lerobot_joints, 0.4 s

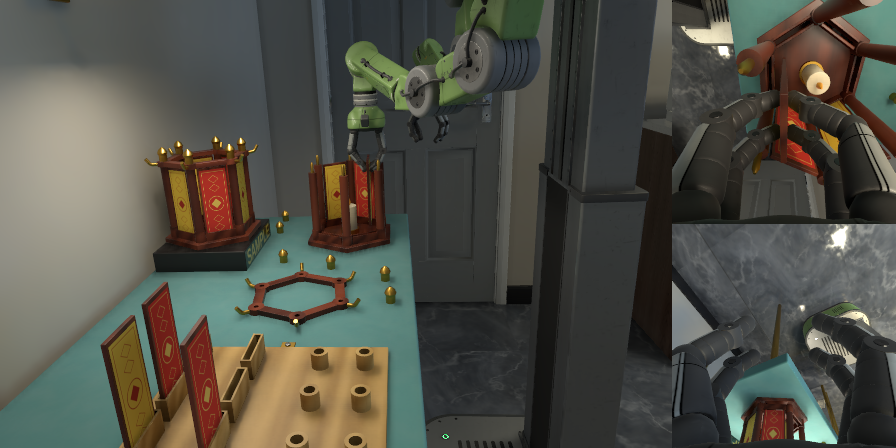R joints 80 -13 69 54 124 143 -111, 152 -616 191, 0 0 -100, -90 43 0, 51, tips 18 -33 147, 18 33 147, -18 32 146, -18 -32 146. L joints -60 12 49 47 128 137 8, 329 -240 187, 0 0 -100, 100 -2 0, 1, tips 18 8 146, 18 -9 146, -18 -8 146, -18 9 146. Torso joints 820. Base. Camera 264 1043 455, 12 -94 -31, -99 -10 -6
{"right_j1.pos": 80.4, "right_j2.pos": -12.7, "right_j3.pos": 68.8, "right_j4.pos": 54.5, "right_j5.pos": 124.1, "right_j6.pos": 142.9, "right_j7.pos": -110.8, "right_grip.pos": 40, "right_thumb_x.pos": 18.3, "right_thumb_y.pos": -33.4, "right_thumb_z.pos": 146.6, "right_index_x.pos": 18.4, "right_index_y.pos": 33.2, "right_index_z.pos": 146.5, "right_middle_x.pos": -18.4, "right_middle_y.pos": 32.5, "right_middle_z.pos": 146.4, "right_ring_x.pos": -18.4, "right_ring_y.pos": -32.4, "right_ring_z.pos": 146.3, "left_j1.pos": -60.3, "left_j2.pos": 11.7, "left_j3.pos": 48.7, "left_j4.pos": 47.2, "left_j5.pos": 128.5, "left_j6.pos": 136.6, "left_j7.pos": 7.7, "left_grip.pos": 1, "left_thumb_x.pos": 18.4, "left_thumb_y.pos": 8.0, "left_thumb_z.pos": 146.1, "left_index_x.pos": 18.4, "left_index_y.pos": -9.1, "left_index_z.pos": 146.1, "left_middle_x.pos": -18.4, "left_middle_y.pos": -8.4, "left_middle_z.pos": 146.3, "left_ring_x.pos": -18.4, "left_ring_y.pos": 8.7, "left_ring_z.pos": 146.1, "t1.pos": 820.4, "forward.pos": 0.0, "left.pos": 0.0, "turn_left.pos": 0.0}

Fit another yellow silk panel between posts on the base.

{"right_j1.pos": 80.4, "right_j2.pos": -12.7, "right_j3.pos": 68.8, "right_j4.pos": 54.5, "right_j5.pos": 124.1, "right_j6.pos": 142.9, "right_j7.pos": -110.8, "right_grip.pos": 40, "right_thumb_x.pos": 18.3, "right_thumb_y.pos": -33.9, "right_thumb_z.pos": 146.5, "right_index_x.pos": 18.4, "right_index_y.pos": 33.1, "right_index_z.pos": 146.6, "right_middle_x.pos": -18.4, "right_middle_y.pos": 32.4, "right_middle_z.pos": 146.3, "right_ring_x.pos": -18.4, "right_ring_y.pos": -32.8, "right_ring_z.pos": 146.1, "left_j1.pos": -62.4, "left_j2.pos": 8.4, "left_j3.pos": 50.7, "left_j4.pos": 49.2, "left_j5.pos": 127.3, "left_j6.pos": 138.3, "left_j7.pos": 8.1, "left_grip.pos": 0, "left_thumb_x.pos": 18.4, "left_thumb_y.pos": -0.9, "left_thumb_z.pos": 142.2, "left_index_x.pos": 18.4, "left_index_y.pos": 3.8, "left_index_z.pos": 140.4, "left_middle_x.pos": -18.4, "left_middle_y.pos": 4.9, "left_middle_z.pos": 140.5, "left_ring_x.pos": -18.4, "left_ring_y.pos": -3.8, "left_ring_z.pos": 140.5, "t1.pos": 820.4, "forward.pos": -0.1, "left.pos": -0.1, "turn_left.pos": 0.0}
